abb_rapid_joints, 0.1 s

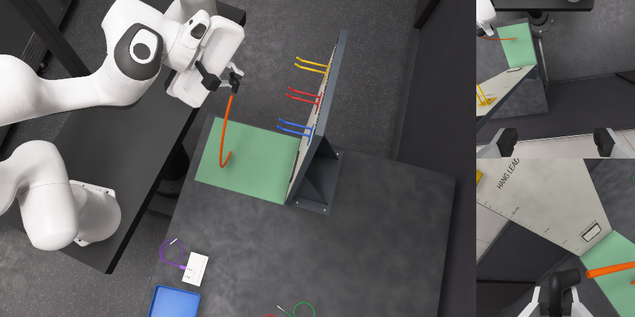R joints 46 -27 16 145 -66 42 -34, 348 35 1160, 85 12 -51, -26 -74 -62, 11. L joints 14 -12 1 80 0 112 16, 476 242 1410, 0 0 -100, 0 100 0, 80. Camera 556 -348 1955, -15 26 -95, 91 42 -3
T_ROB_R: MoveAbsJ [46.1,-26.8,16.0,144.7,-66.4,41.7,-34.4], vmax, fine, tool0;
T_ROB_R: g_MoveTo 11.1;
T_ROB_L: MoveAbsJ [14.5,-11.6,1.1,80.0,0.2,111.5,15.6], vmax, fine, tool0;
T_ROB_L: g_MoveTo 80.0;

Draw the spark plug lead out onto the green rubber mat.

T_ROB_R: MoveAbsJ [46.1,-24.9,14.4,146.5,-67.8,39.2,-41.7], vmax, fine, tool0;
T_ROB_R: g_MoveTo 0.0;
